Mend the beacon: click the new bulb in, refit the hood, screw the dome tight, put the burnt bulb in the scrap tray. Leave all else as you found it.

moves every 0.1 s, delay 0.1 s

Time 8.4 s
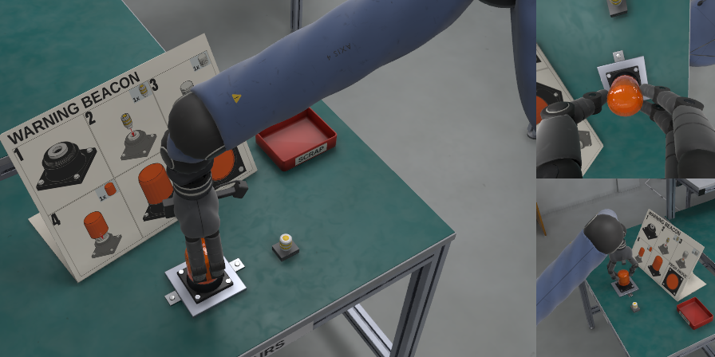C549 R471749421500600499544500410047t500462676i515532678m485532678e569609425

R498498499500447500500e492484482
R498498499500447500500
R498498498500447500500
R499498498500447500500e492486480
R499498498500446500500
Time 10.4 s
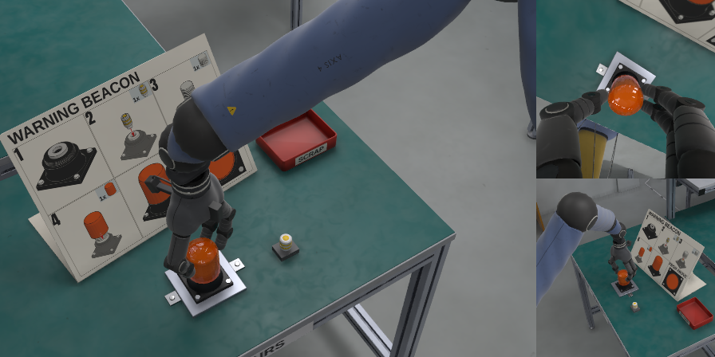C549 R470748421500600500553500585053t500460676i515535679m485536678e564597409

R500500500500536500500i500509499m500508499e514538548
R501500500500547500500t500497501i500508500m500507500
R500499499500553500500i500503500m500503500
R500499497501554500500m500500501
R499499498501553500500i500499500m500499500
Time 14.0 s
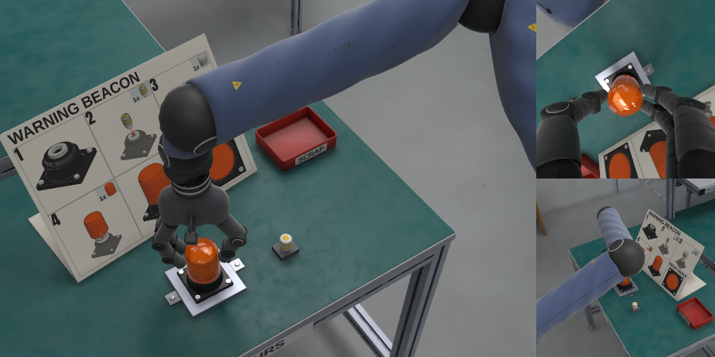C549 R470748421500600500400500506052t500459677i515534678m485534678e573633444

Rt500507499i500496499m500496499
Rt500519495i500488496m500487496
Rt500530491i500480494m500478494
R500499499501498500500t500531489i500477493m500476493
R500498499501489500500t500531490i500476493m500476493
R500498499500478500500e498493496
R499498499500465500500
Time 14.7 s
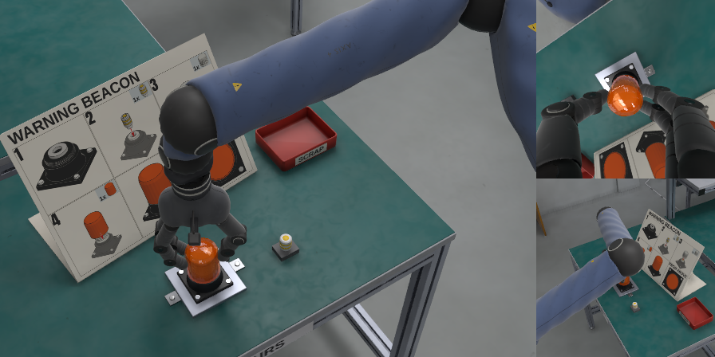C549 R470749421500600500400500495047t500462676i515532678m485532678e573632443

R499498499500455500500e498487491
R500498499500450499500
R499498499500449499500
R499498499500449500500e497485490
R499498499500449500500
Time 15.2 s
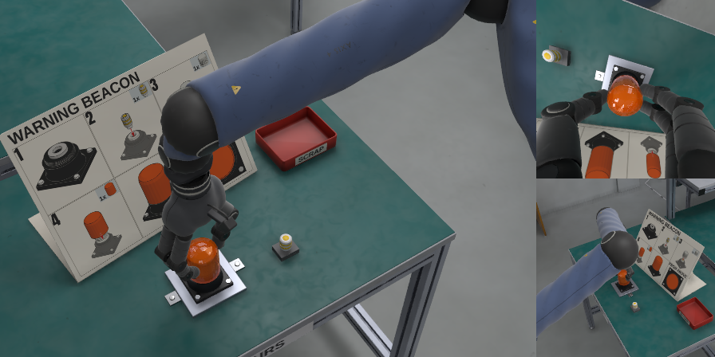C549 R470749421500600500436500424047t500462676i515532678m485532677e572626439

R499498499501449500500
R499498499501449500500e497485487
R499498499500449500500
R498498499500448500500e495484485
R498498499500447500500
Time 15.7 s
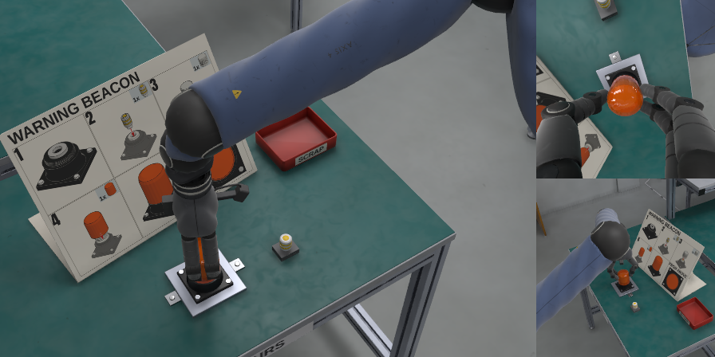C549 R471748421500600499522499402047t500462676i515532678m485532678e571617433

R498498499501446500500
R498498499501446500500e494484483
R498498499500447500500
R498498498500447500500e494484482
R499498498500447500500
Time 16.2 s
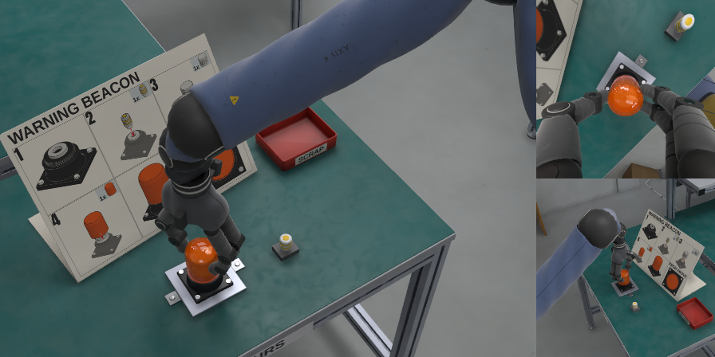C549 R471748421501600499593499462047t500463676i515532678m485533678e569608424

R499498498500446501500e493484481
R499498498500446500500
R499498498500447500500
R499498498500447500500
R499498498500453500500e496494489
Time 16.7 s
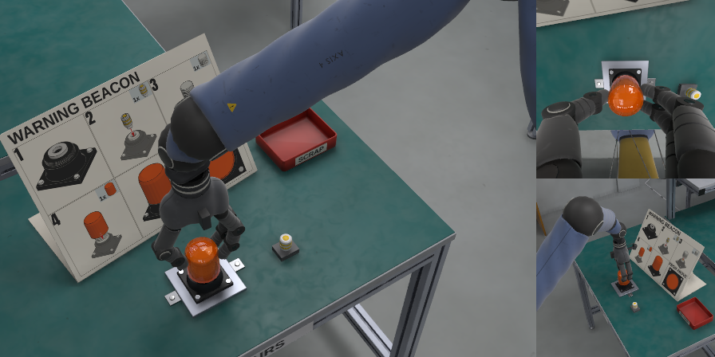C549 R470748421501600500584500554047t500463676i515532678m485533678e565600414

R499498498500464500500e500503503
R500498499500478500500e503508511
R500498499500490500500
hold
hold
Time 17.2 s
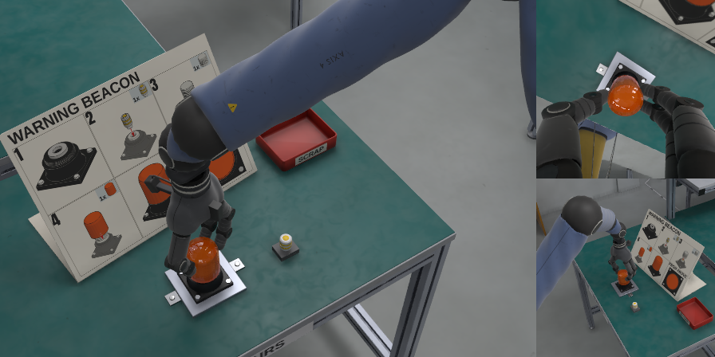C549 R470748421500600500551500586047t500463676i515532678m485533678e565599413

Rt500521494i500482495m500483496e501505507
R499497499t500506499i500495499m500495499
Rt500499500i500501500m500501500e502506508
R499497498500502500500t500498500i500502500m500502500
R499498498500511500500t500497500i500503500m500503500e506515519
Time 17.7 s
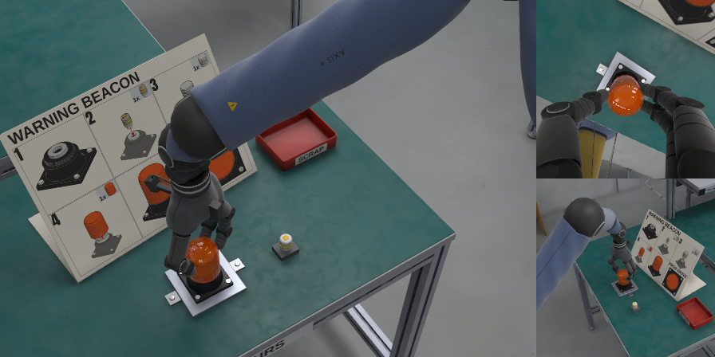C549 R470748421500600500551500586051t500461677i515534679m485535678e566600415

R500499498500522500500t500496500i500505500m500505500e509525531
R501500499500536500500t500494500i500510500m500508500
R500500499500547500500t500497500
R499499498500552500500i500505500m500504500
R500499498500553500500i500501500
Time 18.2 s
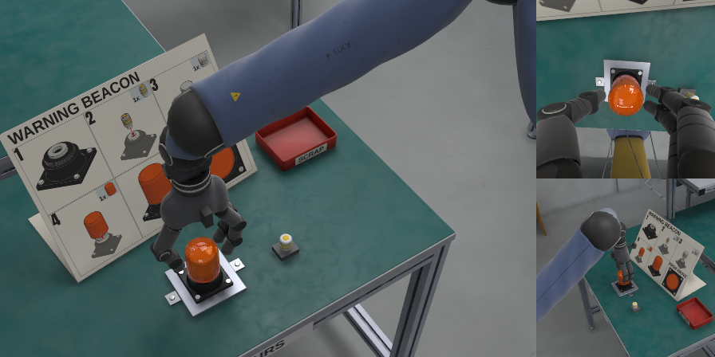C549 R470748421500600499590500544065t500456677i515544679m485543678e570610426

R500499499501554500500e502519516
R500499499501553500500
R499499498500552500500e500517513
R500499499500551500500
R500500498500551500500
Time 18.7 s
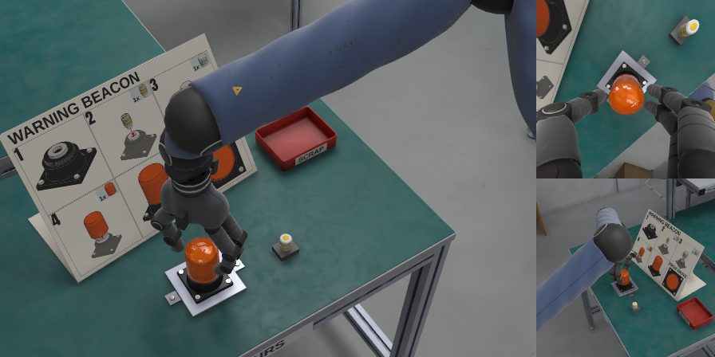C549 R470747421499600500588500452066t500456677i515544679m485543678e572619435

R500500498500550500500e500517511
R500499499500548500500
R500498499500546500500e498508504
R500499498500546500500
R499499498501548500500e497511506
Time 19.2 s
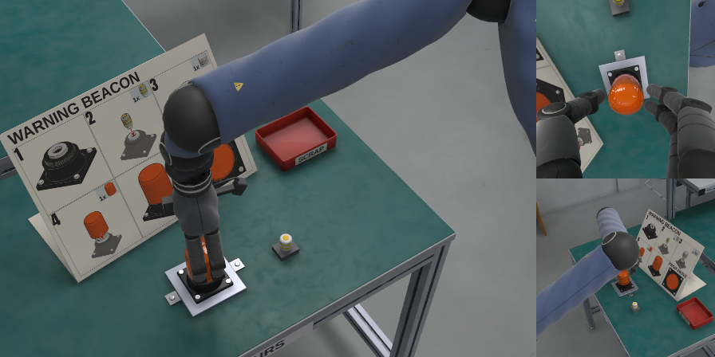C549 R470748421499600500519500402066t500456677i515544679m485543678e573626440

R500500499500549500500
R499499499500550500500e499515508
R500500499500551500500
R499498498500551500500
R500499499500550500500e499515508
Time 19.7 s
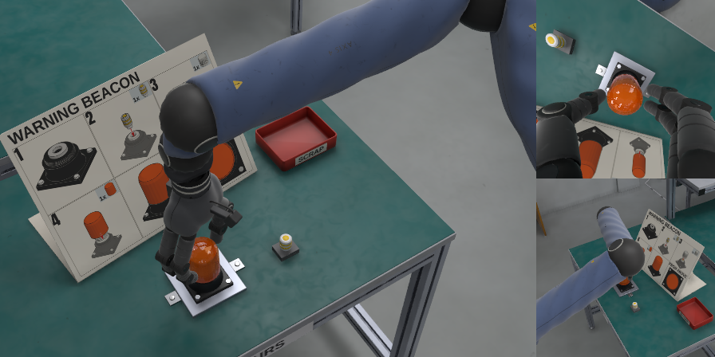C549 R470748421500600500435500424066t500456677i515544679m485543678e573632443

R500499499500550500500
R500499498500549500500e498511505
R500500498500541500500e498498498
R500499499500530500500e498485491
R500498499500517500500
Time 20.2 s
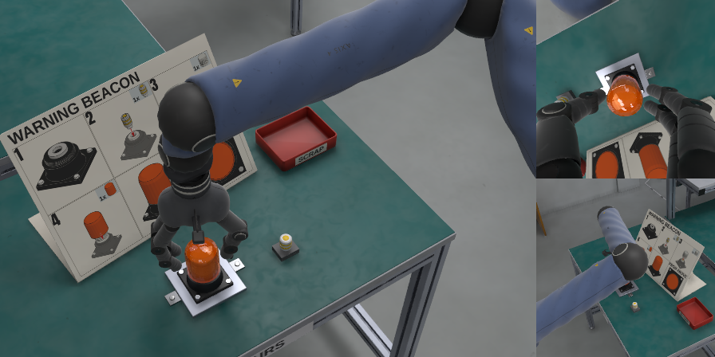C549 R470748421500600500400500496066t500456677i515544679m485543678e573636446

R500498499
hold
hold
Rt500504500i500495500m500496500
Rt500505500m500495500
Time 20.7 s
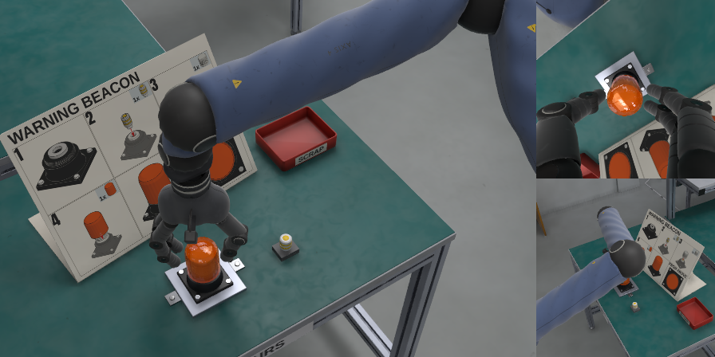C549 R470748421500600500400500506065t500456677i515544679m485543678e573633444

Rt500505500i500495500m500495500
Rt500505500i500494500m500495500
Rt500499500i500494500m500495500
Rt500499500i500494500m500494500
Ri500494500m500494500
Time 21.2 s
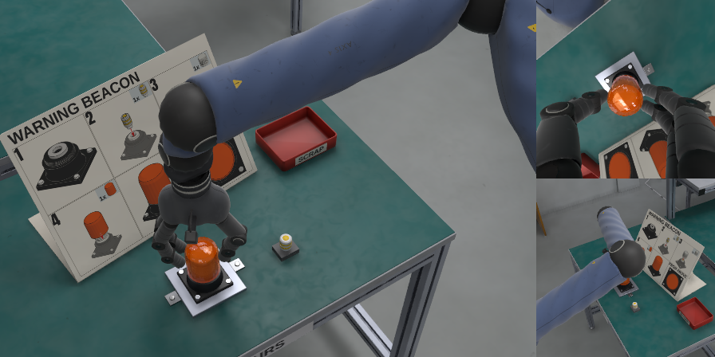C549 R470748421500600500400500506054t500459677i515535679m485536678e573633444

Ri500494500m500494500
Rt500507499i500495499m500496499
Rt500519495i500487496m500488496
Rt500530491i500479493m500480493
Rt500531490i500477492m500477493
R500498499501498500500t500531490i500476492m500476493
R500498499501489500500e498495497
R500498499500477500500
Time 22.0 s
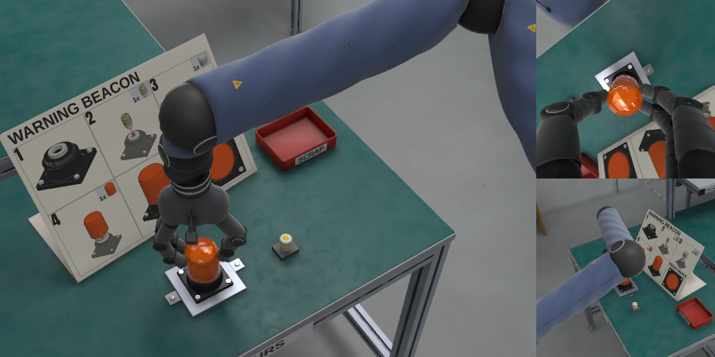C549 R470748421500600500400500503048t500462676i515532678m485532678e573633444

R500498499500463499500
R500498499500453499500e498487491
R500498499500449500500
R500498499500448500500e498485490
R500498500500448500500
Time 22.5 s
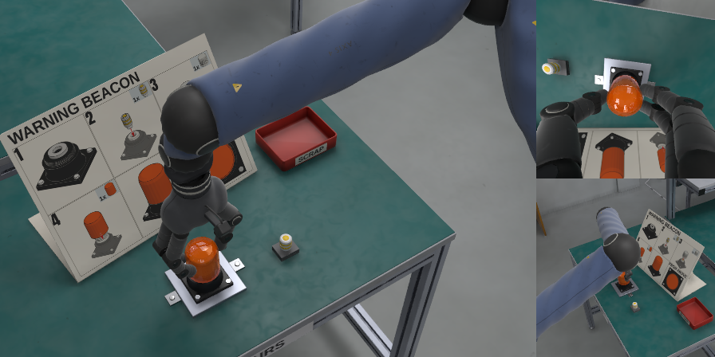C549 R470748421500600500431499428048t500462676i515532678m485532678e573626440

R499498500501448500500e496484488
R499498500501448500500
R499497500501448500500e496484487
R499497500500448500500
R498498500500448500500e495484485
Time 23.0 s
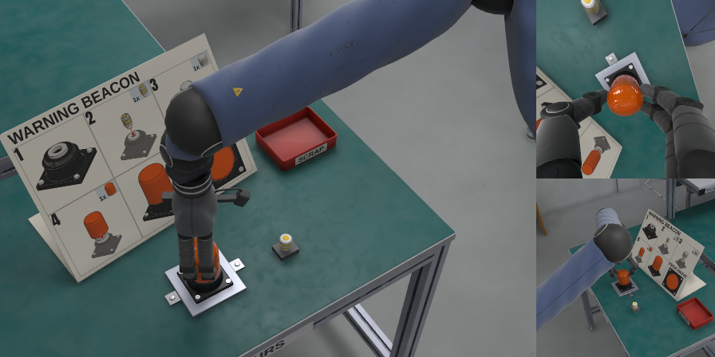C549 R471748421500600500508500400048t500462676i515532678m485532678e572619435

R498498499501448500500
R498497499501448500500
R498498499500448500500e494485485
R498498499500448500500
R498497499501448500500
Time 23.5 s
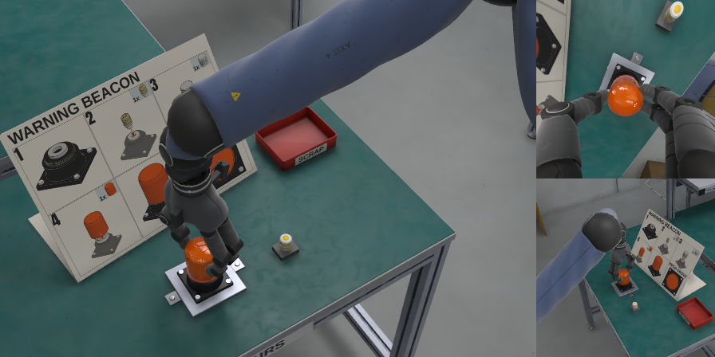C549 R471748421500600499585499447048t500462676i515532678m485533678e570611427

R498497499501447500500e493485482
R499498499500446500500
R499498498500446500500e493484480
R499497498500446500500
R499497498500445500500e492485478
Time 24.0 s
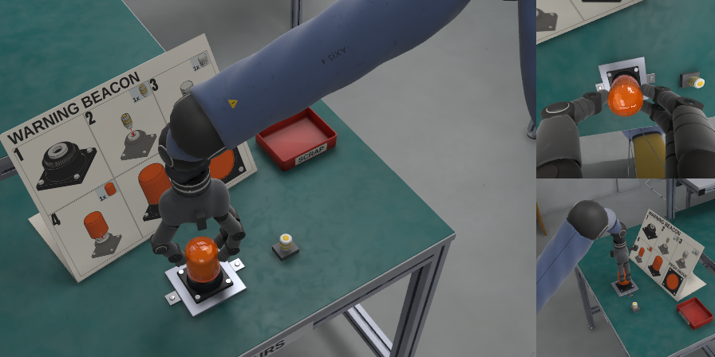C549 R470748421501600500592500539048t500462676i515532678m485533678e567602417

R499497498500445500500
R499497498500450500500
R499498499500459500500e499500499
R500497499500472500500e505508513
R501496500500486500500e507510516
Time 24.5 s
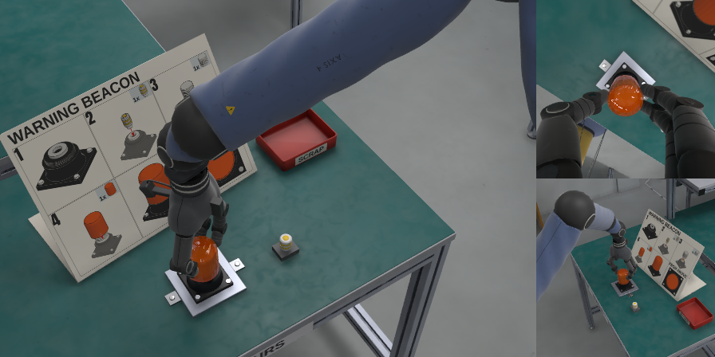C549 R470747421500600500530500595048t500462676i515532678m485533678e564596408

R500493499e505506511
Re502504506
hold
hold
hold
R500492499e504504507
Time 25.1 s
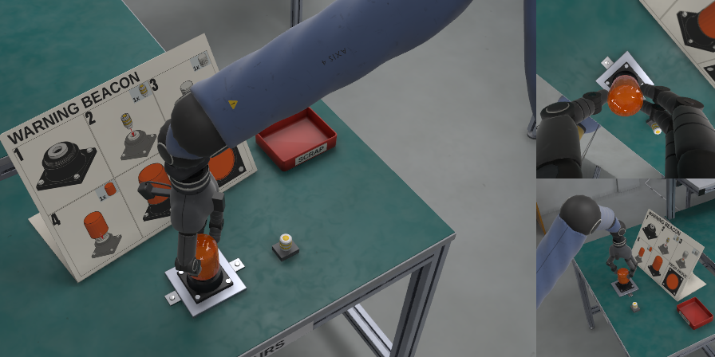C549 R470746421500600500523500597048t500462676i515532678m485533678e566598412

R500482498e510505513
R500470498500501500500e516505515
R499462498500502500500e516505515
R496465494500506500500e510507512
R491475488500511499500e499506506
